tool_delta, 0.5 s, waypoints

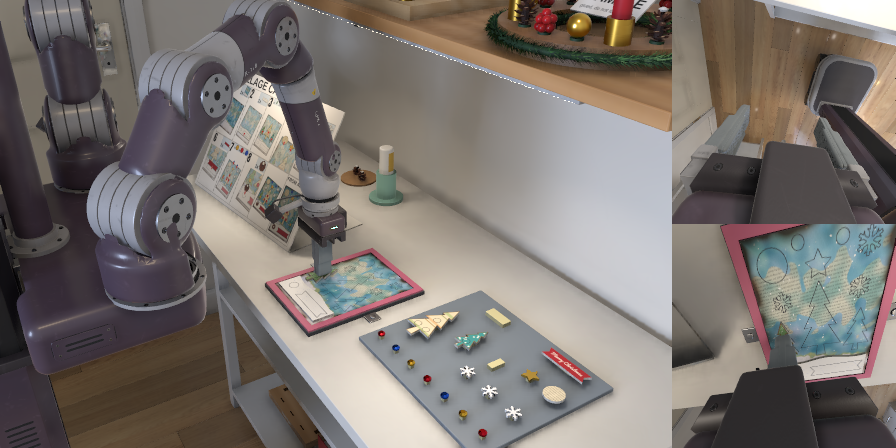R -42 687 1079, 0 100 0, 50 0 -87, 0. L -519 594 1324, 0 100 -1, 49 -1 -87, 94. Base. Camera 1495, -1 48 88, 100 3 0

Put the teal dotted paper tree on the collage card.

R528579476500500500540 L500500500 B500500500
